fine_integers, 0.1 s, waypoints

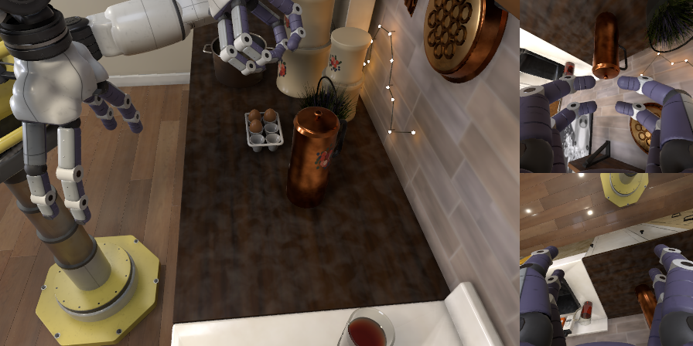R 571 0 1265, 0 0 -100, -41 91 0, 202, tips 29 -117 235, 29 116 235, -29 116 235, -29 -116 235. L 719 423 1320, 69 -6 -72, 8 100 0, 40, tips 29 33 211, 29 -33 210, -29 -32 210, -29 32 211. Camera 1091 -228 1765, -37 56 -74, 83 55 1
57107,2,126518,6529,-30730,-2,20170,2945,-11660,23465,2948,11638,23471,-2948,11638,23471,-2948,-11636,23472,71863,42302,131990,1003,23718,-391,4021,2938,3288,21059,2948,-3293,21028,-2948,-3224,21040,-2948,3200,21060

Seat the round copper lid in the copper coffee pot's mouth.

done
